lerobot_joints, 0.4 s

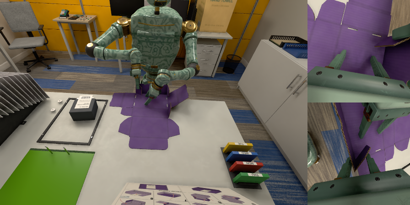R joints 83 38 -89 129 76 -101 29, 464 -95 818, 43 13 -89, 90 3 43, 41. L joints 63 11 -54 82 92 -97 -6, 547 -28 778, 2 -47 -88, -100 -4 0, 72. Torso joints 221. Base. Camera 1256 37 1409, -73 -2 -68, -6 100 4
{"right_j1.pos": 83.2, "right_j2.pos": 38.0, "right_j3.pos": -88.9, "right_j4.pos": 128.7, "right_j5.pos": 76.1, "right_j6.pos": -100.8, "right_j7.pos": 29.3, "right_grip.pos": 37, "left_j1.pos": 63.0, "left_j2.pos": 11.4, "left_j3.pos": -54.3, "left_j4.pos": 81.6, "left_j5.pos": 91.7, "left_j6.pos": -97.2, "left_j7.pos": -5.8, "left_grip.pos": 65, "t1.pos": 221.2, "forward.pos": 0.0, "left.pos": 0.0, "turn_left.pos": 0.0}

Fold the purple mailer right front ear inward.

{"right_j1.pos": 82.9, "right_j2.pos": 34.4, "right_j3.pos": -89.7, "right_j4.pos": 128.0, "right_j5.pos": 75.7, "right_j6.pos": -102.7, "right_j7.pos": 32.9, "right_grip.pos": 14, "left_j1.pos": 62.5, "left_j2.pos": 10.9, "left_j3.pos": -54.6, "left_j4.pos": 80.3, "left_j5.pos": 90.9, "left_j6.pos": -96.7, "left_j7.pos": -6.6, "left_grip.pos": 65, "t1.pos": 220.5, "forward.pos": -0.1, "left.pos": 0.0, "turn_left.pos": 0.0}
